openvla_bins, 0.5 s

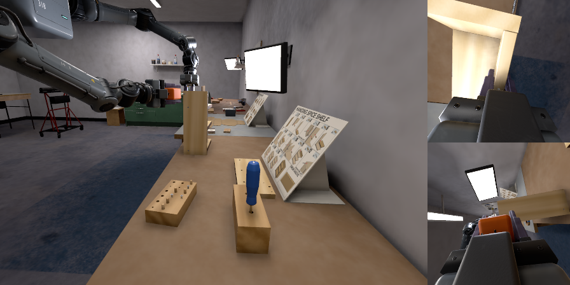R -145 -188 810, 63 -17 76, -2 97 23, 46. L -133 -235 1111, -4 100 -1, -100 -4 7, 22. Base. Camera 1227, 2 -96 -28

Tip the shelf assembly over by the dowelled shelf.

129 127 134 128 128 128 98 128 128 128 128 128 128 1 128 128 128
